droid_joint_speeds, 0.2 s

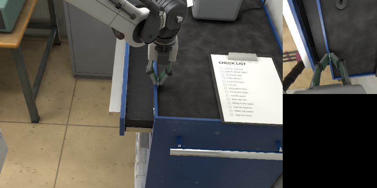R joints -36 36 134 0 90 -54, 563 388 989, 0 0 -100, 100 0 0, 2. Torso joints 390. Camera 477 -329 1708, 4 67 -74, 100 1 6

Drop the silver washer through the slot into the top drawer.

[0.00, -0.04, -0.05, 0.00, 0.00, 0.00, 1.00, 0.000]
